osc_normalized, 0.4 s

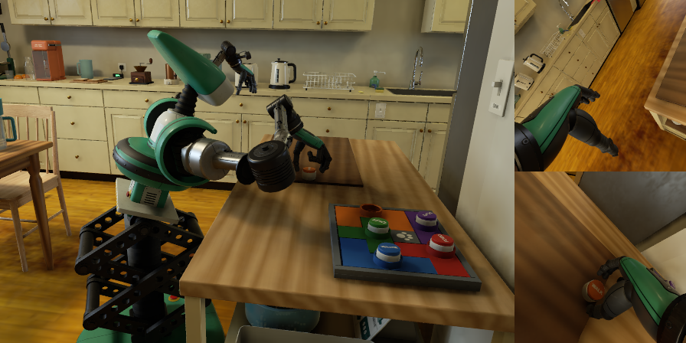R 487 -212 905, 0 -1 -100, 95 -32 0, 64, tips 15 7 124, 23 86 126, 7 86 125, -10 40 66, -22 39 60. L 510 510 1057, 0 0 -100, -87 -49 0, 96, tips 15 12 123, 21 -106 124, 4 -106 125, -12 -107 122, -28 -104 102. Base. Camera -79 -1268 1284, 33 89 -32, 94 -34 2

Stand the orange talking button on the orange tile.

[-0.002, 0.000, -0.017, 0.000, 0.000, 0.000, -0.32, 0.000, 0.000, 0.000, 0.000, 0.000, 0.000, 0.000, 0.000, 0.000, 0.000, 0.000, 0.000, 0.000, 0.000, 0.000, 0.000, 0.000, 0.000, 0.000, 0.000, 0.000, -1.00, 0.000, 0.000, 0.000, 0.000, 0.000, 0.000, 0.000, 0.000, 0.000, 0.000, 0.000, 0.000, 0.000, 0.000, 0.000, 0.000, 0.000, 0.000]
